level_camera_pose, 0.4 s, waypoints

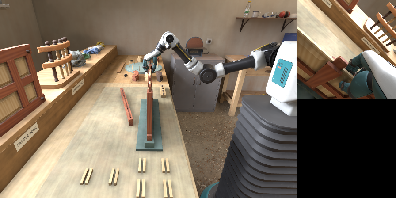R 13 312 1025, -1 100 1, -99 -1 -12, 10, tips 15 34 124, 22 59 126, 5 59 125, -13 57 122, -28 55 109. Base. Camera 598, 0 44 90, 100 -1 0
R503578506499600501401499488010t500500500i500500500m500500500r500500500l500500500 B500500500

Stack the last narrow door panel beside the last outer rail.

R503578506499600500401499489017t500495500i500505500m500504500r500505500l500505500
